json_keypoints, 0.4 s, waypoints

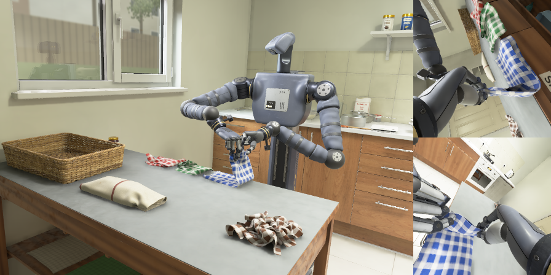R 540 -21 115, 7 22 -97, 28 93 23, 0, tips 12 37 125, 24 46 124, 7 53 127, -10 43 56, -22 42 51. L 449 -15 117, 88 25 -40, -28 96 -2, 0, tips 13 -40 125, 23 -51 125, 7 -51 127, -10 -43 56, -22 -42 51. Base. Camera 1706 513 463, -85 -49 -21, -51 86 4
{"right": {"points": [531.9, -47.5, 232.0, 537.3, -30.4, 112.9, 543.0, -11.8, 117.5], "thumb": [11.7, 37.4, 125.0], "index": [23.7, 46.1, 124.3], "middle": [7.0, 53.2, 126.5], "ring": [-10.0, 43.1, 55.9], "little": [-22.0, 42.0, 50.7]}, "left": {"points": [343.2, -45.1, 165.7, 446.0, -5.5, 117.1, 451.6, -24.6, 117.5], "thumb": [13.3, -39.7, 125.1], "index": [22.8, -50.7, 125.5], "middle": [7.1, -50.7, 127.4], "ring": [-10.1, -43.4, 55.7], "little": [-22.0, -42.1, 50.5]}, "base": [0.0, 0.0, 0.000]}

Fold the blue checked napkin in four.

{"right": {"points": [524.0, -90.8, 198.9, 534.4, -61.6, 82.5, 540.7, -43.8, 89.2], "thumb": [20.4, 79.4, 102.7], "index": [16.6, 28.8, 115.3], "middle": [3.8, 31.1, 113.3], "ring": [-10.2, 43.3, 55.8], "little": [-21.7, 42.0, 50.6]}, "left": {"points": [339.9, -85.9, 128.4, 443.2, -37.3, 90.0, 448.9, -56.2, 86.6], "thumb": [20.6, -81.4, 101.9], "index": [18.5, -31.4, 115.6], "middle": [3.2, -28.5, 112.9], "ring": [-10.2, -43.6, 55.6], "little": [-21.4, -41.4, 51.0]}}
